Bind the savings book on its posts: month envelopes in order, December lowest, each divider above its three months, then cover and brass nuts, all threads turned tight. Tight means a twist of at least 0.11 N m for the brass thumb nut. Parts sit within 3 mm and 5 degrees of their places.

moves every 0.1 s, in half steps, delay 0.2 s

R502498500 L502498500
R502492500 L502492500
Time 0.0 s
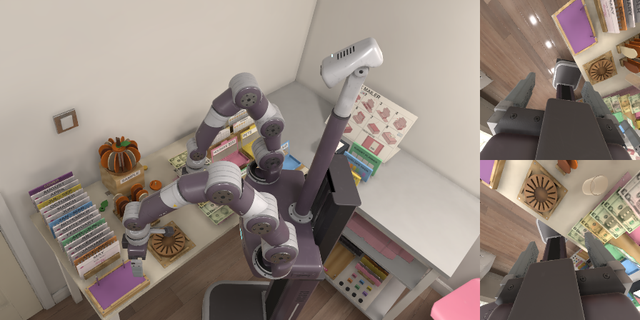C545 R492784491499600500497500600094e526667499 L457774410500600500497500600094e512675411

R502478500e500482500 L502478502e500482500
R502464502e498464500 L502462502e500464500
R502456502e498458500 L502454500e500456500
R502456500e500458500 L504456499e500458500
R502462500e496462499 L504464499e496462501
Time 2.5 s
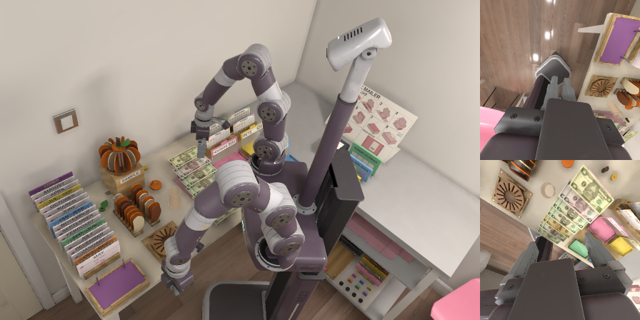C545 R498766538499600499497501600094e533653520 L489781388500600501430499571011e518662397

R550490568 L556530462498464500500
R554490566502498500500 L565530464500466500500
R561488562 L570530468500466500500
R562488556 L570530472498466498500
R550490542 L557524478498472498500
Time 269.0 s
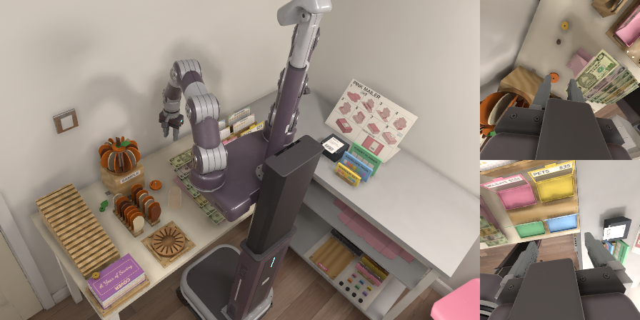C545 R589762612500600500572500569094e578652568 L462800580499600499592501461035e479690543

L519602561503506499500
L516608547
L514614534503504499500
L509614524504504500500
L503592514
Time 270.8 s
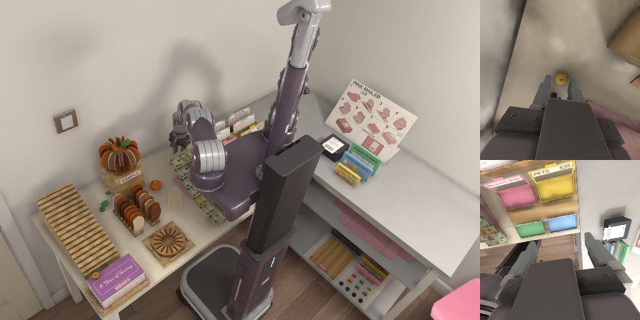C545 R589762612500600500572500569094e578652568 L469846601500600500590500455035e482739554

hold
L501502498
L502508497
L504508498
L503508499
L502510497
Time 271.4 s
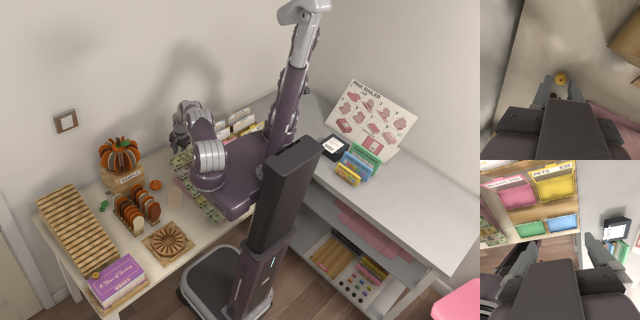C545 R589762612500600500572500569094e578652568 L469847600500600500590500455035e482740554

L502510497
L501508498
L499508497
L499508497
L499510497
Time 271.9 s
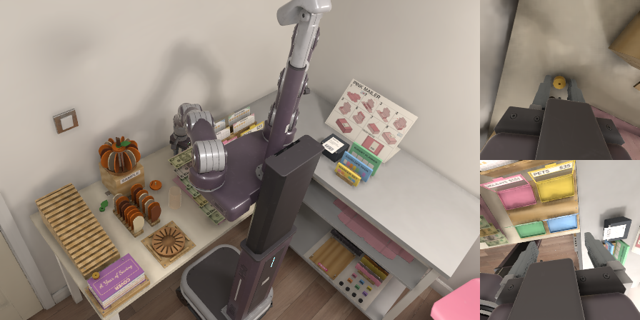C545 R589762612500600500572500569094e578652568 L470850601500600500590500455035e482744553

L499510497
L499510497
L499498497
hold
hold
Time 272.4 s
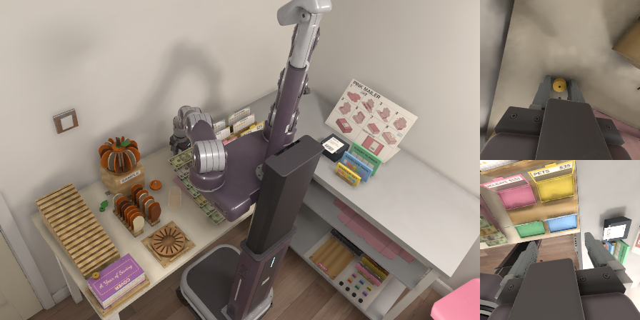C545 R590762611500600500572500569094e578652569 L469852600500600500589500455035e482746553

hold
hold
L501498498
hold
L500496500
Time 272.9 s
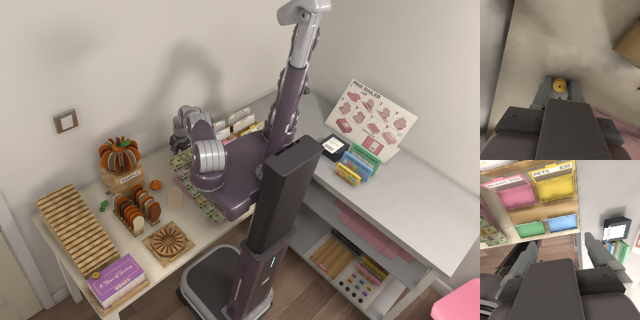C545 R589762612500600500572500569094e578652568 L469852601500600500590500455035e482746553

L500496500500500500465
L500496500
hold
hold
hold
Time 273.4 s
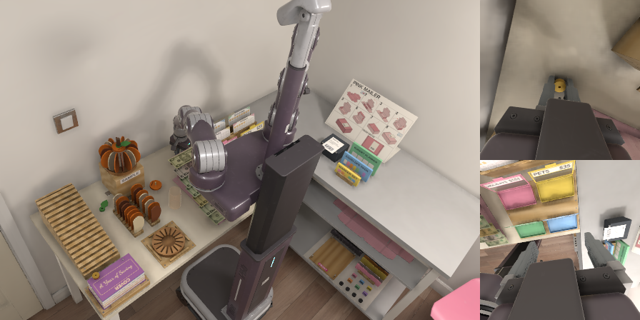C545 R589762612500600500572500569094e578652568 L469852601500600500590500455022e482746553

hold
L499466497
L499432497
L502402497500496500500
L501384494498490499500
L496376488498474499500
L490378478498454499500
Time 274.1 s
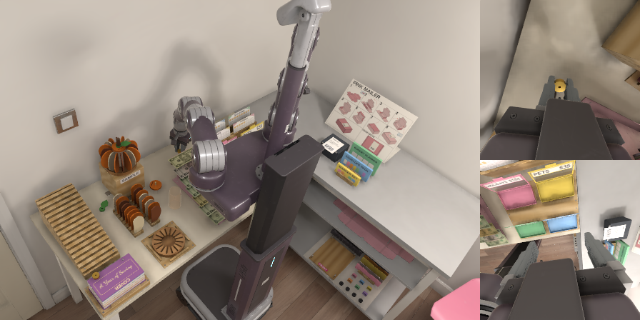C545 R589762612500600500572500569094e578652568 L470836601499600501590501457022e482724554

L482386463498438499500
L475396452499430497500
L472410443499428497500
L470420435498428499500
L467430431498428499500
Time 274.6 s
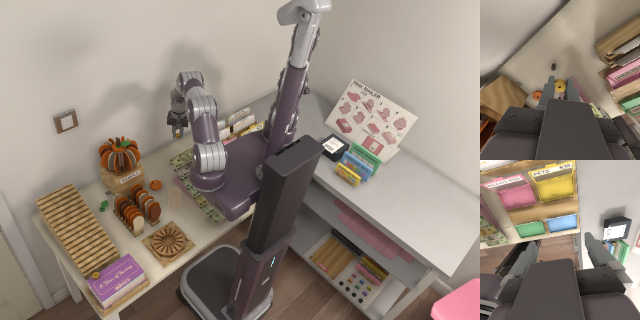C545 R589762612500600500572500569094e578652568 L465806593500600502600500507022e479695546

L465440427498428499500
L463448426498428499500
L461452427498428499500
L455458428498428499500
L450464432498428499500
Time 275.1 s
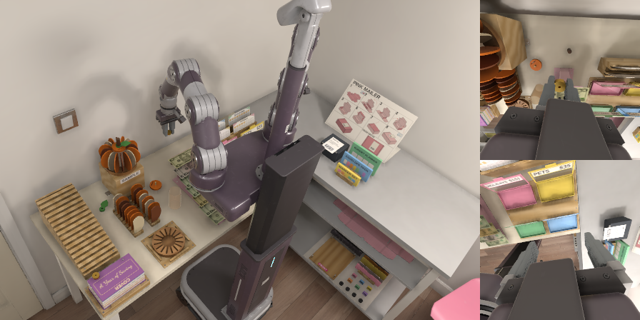C545 R589762612500600500572500569094e578653569 L456789574500600502573499568022e475678532

L442466438498428499500
L436470444498428499500
L433474440498426499500
L432478435497426501500
L432480430497428501500
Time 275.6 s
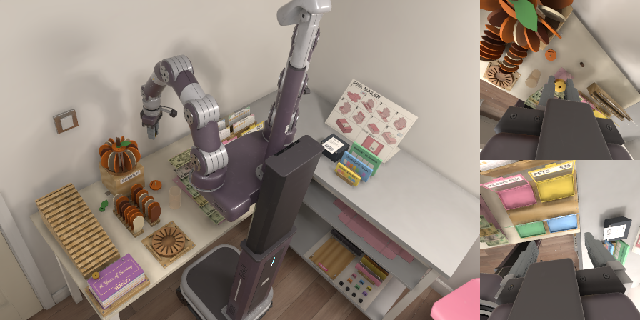C545 R589762612500600500572500569094e578653569 L440780558501600501513499599022e468671520

L434482424499428502500
L435486418499428502500
L438490413500428500500
L443492409500428500500
L450496406497428501500
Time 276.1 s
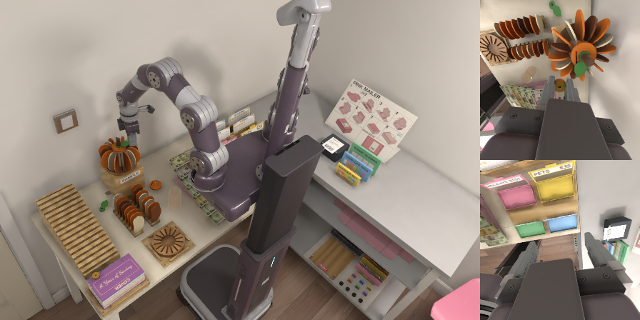C545 R589762612500600500572500569094e578653569 L422776538501600501448499585022e460669508

L456498403497428501500
L460500401497426501500
L467504400498426499500
L473506402498428499500
L479508405497428501500
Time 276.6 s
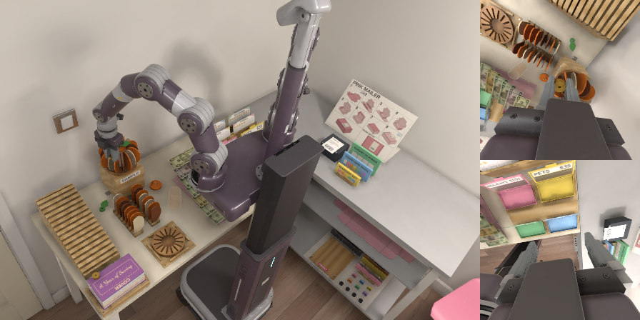C545 R589762612500600500572500569094e578653569 L409776513501600501405500533022e454669495

L484512408497428501500
L490516409499428502500
L494518414499428502500
L497522421498428499500
L496528427498426499500
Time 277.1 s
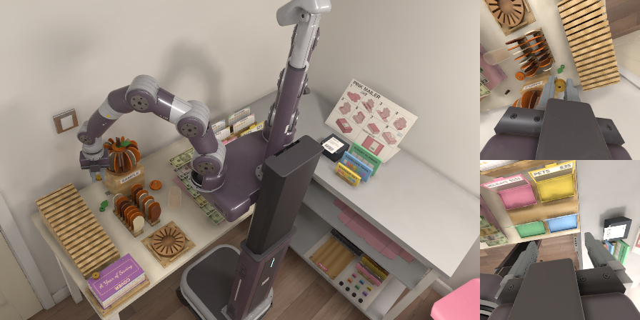C545 R589762611500600500572500569094e578653569 L404780488500600501406500466022e450671483

L490534433497426501500
L485538437497428501500
L481546444498428499500
L480558452500430500500
L484574465499438502500
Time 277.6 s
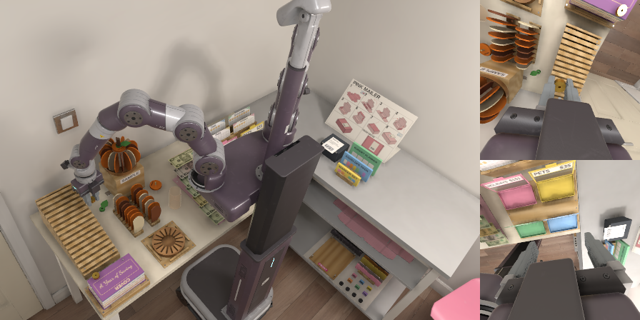C545 R589762611500600500572500569094e578653569 L401789470501600501449501414022e444680473

L490586478497448501500
L496578491499468502500
L501558498
L503530499499498502500
hold
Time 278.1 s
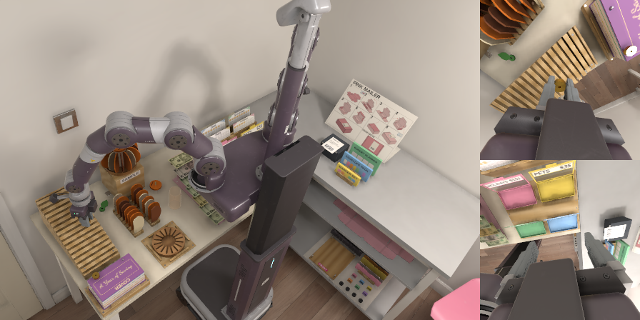C545 R589762611500600500572500569094e578653569 L397809463501600501491501400022e436695469

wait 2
L502498501
hold
L502500501
L503498502
L503498502
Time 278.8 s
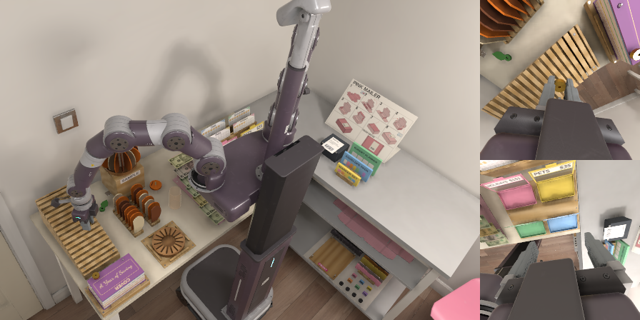C545 R589762611500600500572500569094e578653569 L397812463500600500492500400022e435696469

L502498501
hold
hold
B496499500
B486497501
B471494502
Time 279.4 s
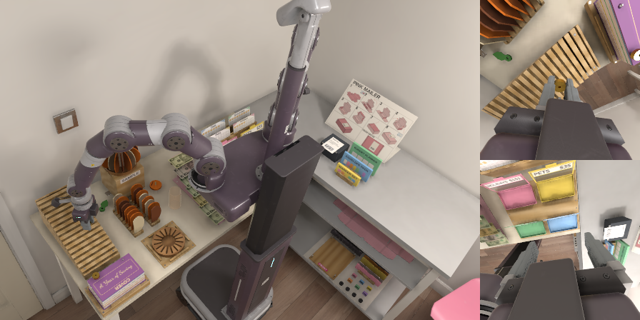C545 R589762611500600500572500569094e578653568 L397812463500600500492500400022e436696469

B458490502
B450488502
B446488503
B447488503
B454489502
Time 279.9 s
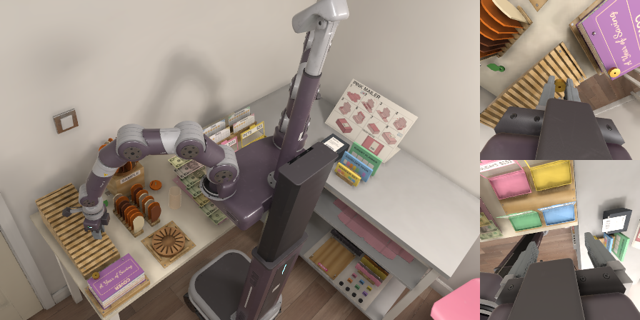C545 R606762600500600501572500569094e597652555 L415811450500600501492501400022e456696454

B464492502
B478495502
hold
hold
L490516508498502499500 B500500500
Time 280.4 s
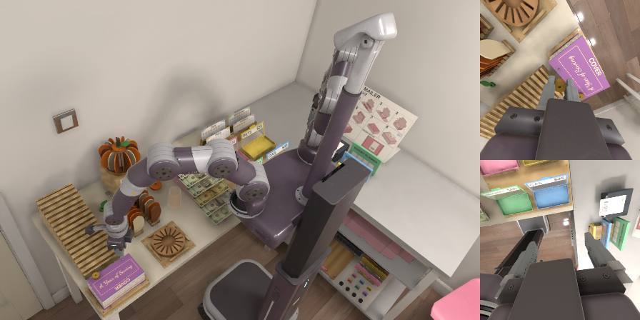C545 R623762589500600501571500570094e611653547 L433811438500600501493501400022e470697445

L491528506
L499528502500502500500
L503524499
L503516499
hold
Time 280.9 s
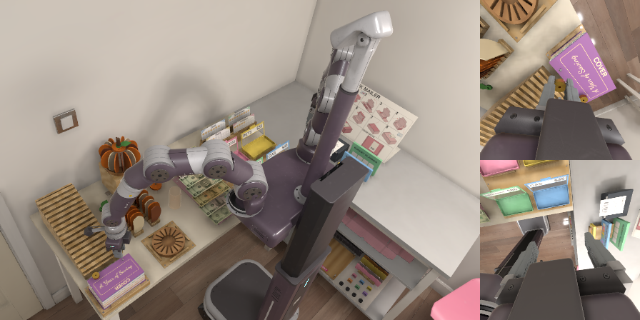C545 R621762589500600500571500570094e611652546 L431817440501600500492500400022e468702445

hold
hold
hold
hold
L504496498
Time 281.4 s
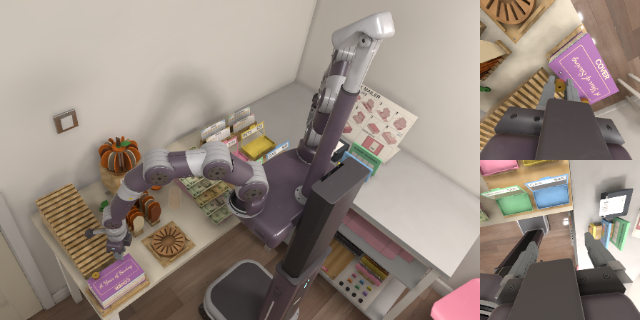C545 R621762589500600500571500570094e611653546 L431819440501600500492500400022e467703445

hold
hold
hold
L503500499
L503506499
L504508500
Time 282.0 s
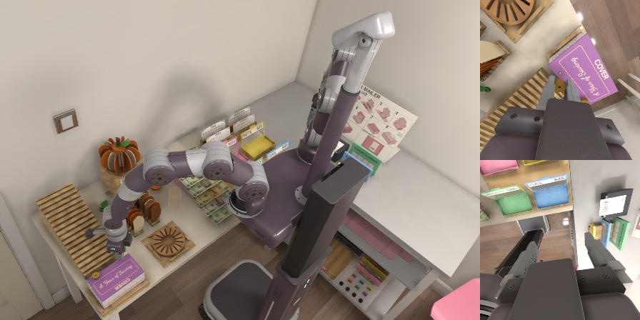C545 R622762589500600500571500570094e611653546 L431819439501600500492500400022e468703445

L504508500
L504510500
L503510502
L503508502
L503508499
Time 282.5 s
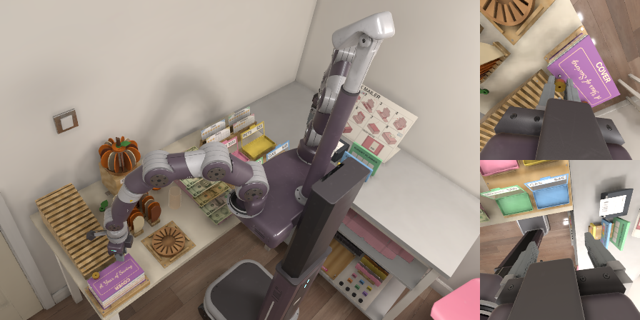C545 R622762589500600500571500570094e611653546 L432822440501600500492500400022e467705445

L501508498
L500508500
L502510501
L503510499
L503508499
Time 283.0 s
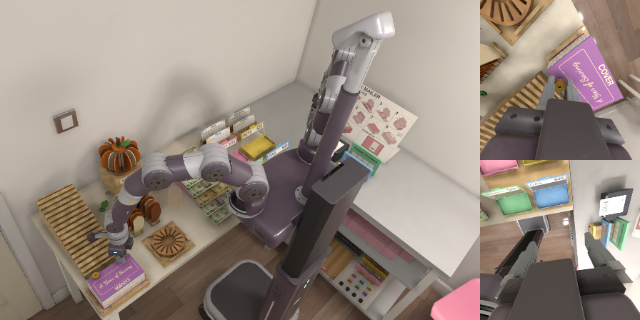C545 R622762589500600500571500570094e611653546 L432825440501600500492500400022e466708445

L503508499
L503498499
hold
hold
hold
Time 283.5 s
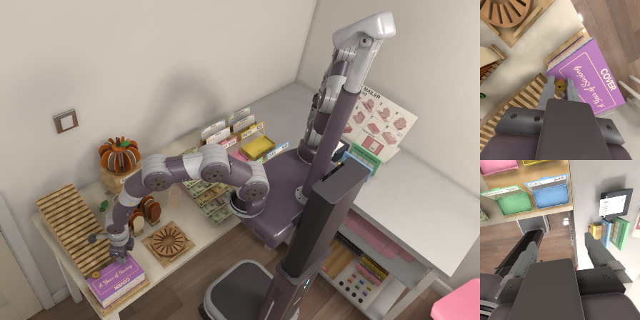C545 R622762589500600500571500570094e611653546 L432826439501600500492500400022e466709445

hold
hold
L500496500501502503500
L497498501501534503500
L497500501502578501500
L498500499502602501500
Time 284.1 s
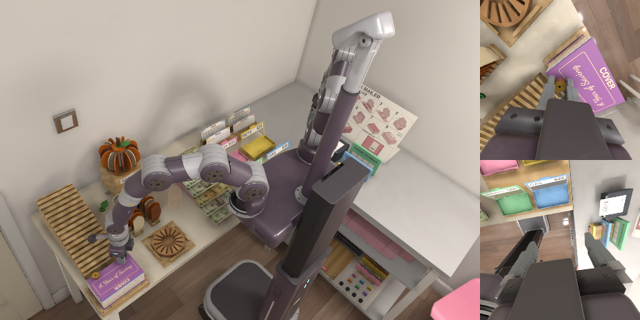C545 R622762589500600500571500570094e611653546 L432827439501600500481500402022e466709445

L498502499502608501500
L499504497502608501500
L501504498503610499500
L501502498503610499500
L503502499503610499500
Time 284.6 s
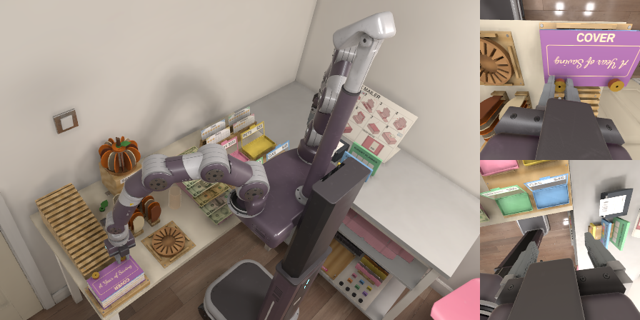C545 R622762590500600500571500570094e611652546 L432827439500600499412500453022e466709445

L504502500501610498500
L504502500501610498500
L504502500501608498500
L503502502501608498500
L503502502501610498500
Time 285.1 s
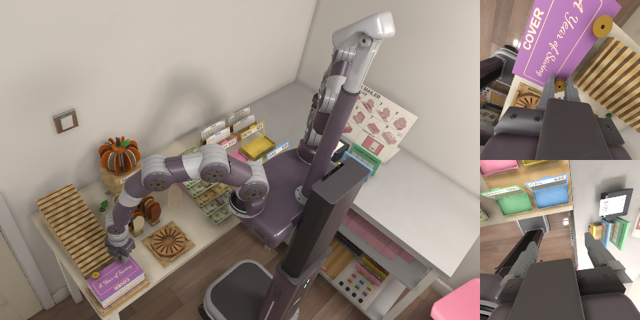C545 R622762589500600500571500570094e611653546 L432827439500600500421500561022e466709445

L503502502501610498500
L502502501501610498500
L502502501501608498500
L500502500501608498500
L501504498501610498500
